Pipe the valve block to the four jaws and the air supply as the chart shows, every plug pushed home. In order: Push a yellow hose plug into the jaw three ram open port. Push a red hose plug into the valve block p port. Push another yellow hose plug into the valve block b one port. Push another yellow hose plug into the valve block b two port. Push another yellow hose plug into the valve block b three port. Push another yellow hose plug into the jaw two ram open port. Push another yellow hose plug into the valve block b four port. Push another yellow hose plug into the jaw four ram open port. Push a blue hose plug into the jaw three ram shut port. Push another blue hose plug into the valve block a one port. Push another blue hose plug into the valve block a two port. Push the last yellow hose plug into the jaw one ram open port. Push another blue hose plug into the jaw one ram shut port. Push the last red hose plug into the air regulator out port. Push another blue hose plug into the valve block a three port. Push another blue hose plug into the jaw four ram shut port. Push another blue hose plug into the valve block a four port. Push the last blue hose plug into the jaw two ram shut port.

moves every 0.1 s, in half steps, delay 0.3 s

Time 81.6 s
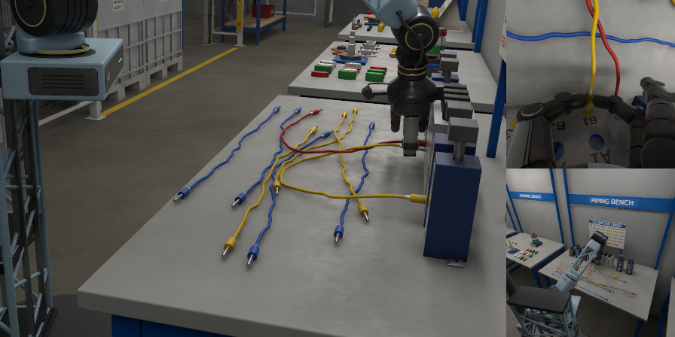C519 R590603589513596526516472595007t500482658i530595677m500513660r470595677e490467551

hold
R502498501t500516490i500501499m500480486r500501499
R501498503t500518489m500477484
R502496501t500519488i500500499m500475483
R505496503r500499500
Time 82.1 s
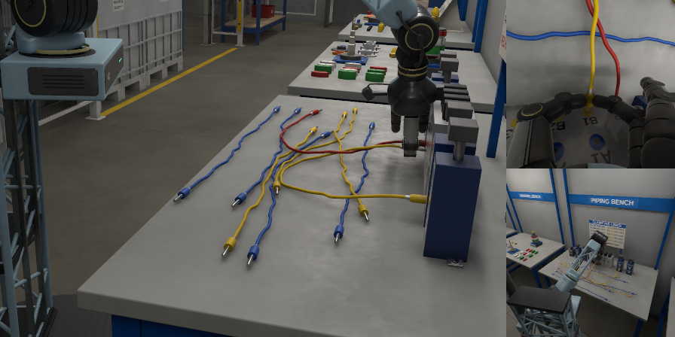C519 R590603589513596525516473595007t500482659i530595677m500512660r470595677e490467551

R506498501i500499500
R508502502
hold
hold
hold
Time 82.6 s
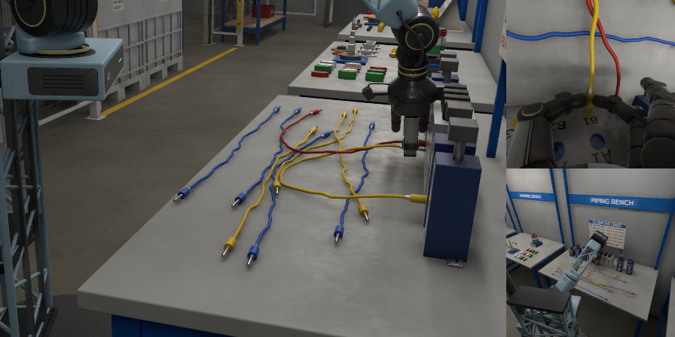C519 R590603588513596525516473595006t500482659i530594676m500512661r470594676e490467551

hold
R503500502t500517489m500478485
R502500504500498500500t500508495m500489494
R497504505499492490500t500499500m500499500
R493510508497486480500m500501500
R487512506496484475500t500499500
R485512506496486475500t500499500m500501500
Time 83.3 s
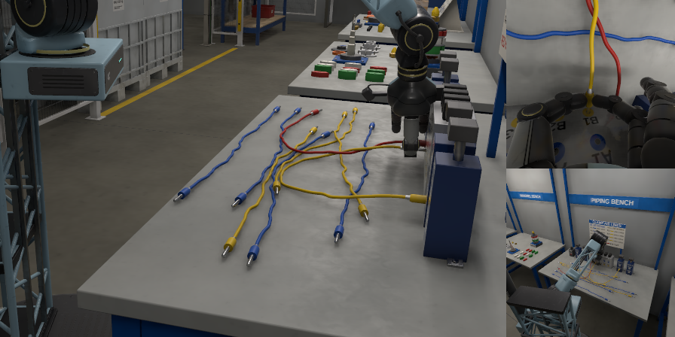C519 R590603589515596525516473595007t500482659i530594676m500512661r470594676e490466551

R491508504498492483500t500498500i500502499m500502500r500502499
Rt500495499i500507497m500507499r500507497
Rt500495499i500518490m500508499r500518490
Ri500520488m500506499r500520488
Rt500500499i500519488m500501500r500519487
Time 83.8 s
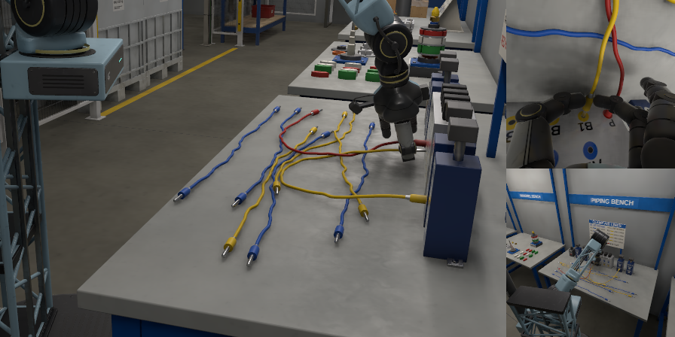C519 R588605590530592525501474596012t500479659i530595675m500515661r470595676e486463549

R498500499500498500500t500506500i500515489m500496500r500515489
R495502502t500507500
R493504501500498500500m500495500
Rt500504500m500495500
Rt500503500m500495500
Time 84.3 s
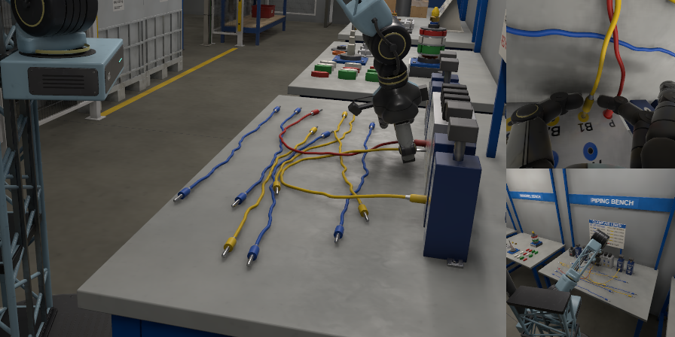C519 R588606590529592525500474596017t500478658i530623659m500519660r470622659e486463548

Rt500500499m500498499
R502498501t500505496i500500499m500489494r500495504
R503494499t500511493i500497503m500481488r500493506
R503490499t500514491i500494505m500477485r500492506
R504492498t500516491i500493505m500475484r500492506
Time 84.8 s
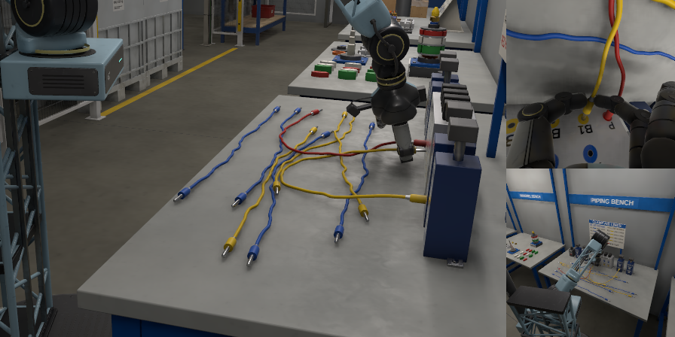C519 R587606590529592526499474596009t500482658i530621660m500515660r470624657e486463548

R505496498t500516491i500493505m500475484r500492506
R508498498i500494504r500492505
R511498497t500516490i500493504r500492505
R511498497i500493504m500474483r500492505
R514498496i500493504r500492505
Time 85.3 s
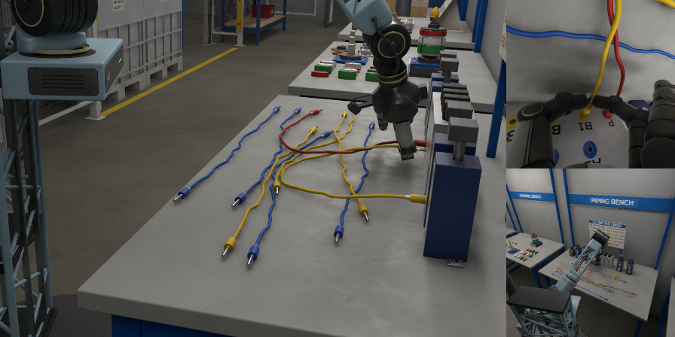C519 R587605590529592526499474596006t500484657i530611668m500513659r470612667e485463548

R514500496i500493504r500492505
R515498497i500494503r500493503
R518498496
R521498496i500497501r500497501
R525498493i500497501r500498501
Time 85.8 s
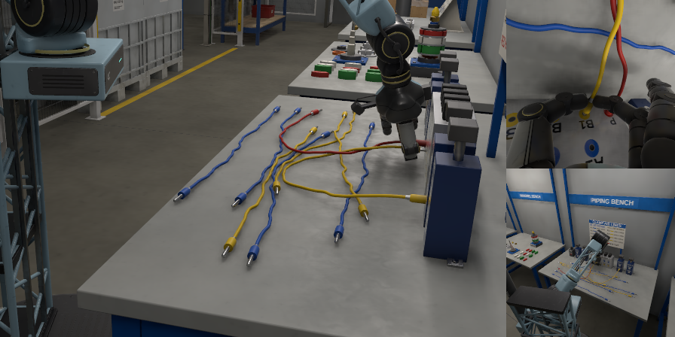C519 R589605589529592526499473596006t500484657i530601674m500513659r470600674e486465547

R526498494i500497501
R524498495
R518498496
R518498496
hold
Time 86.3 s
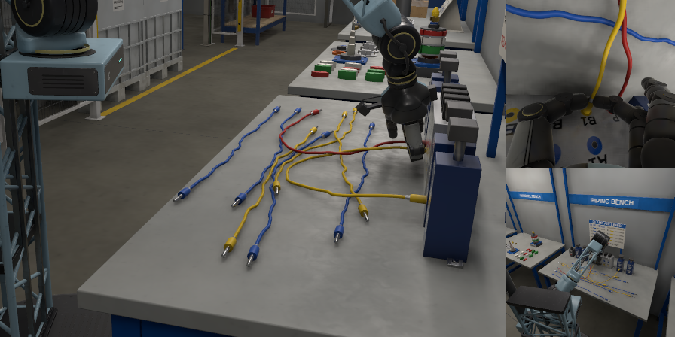C519 R592605588529592526499473596006t500484657i530595676m500513659r470595676e488467547

R514498496
R513496498
hold
R513498498
hold
hold
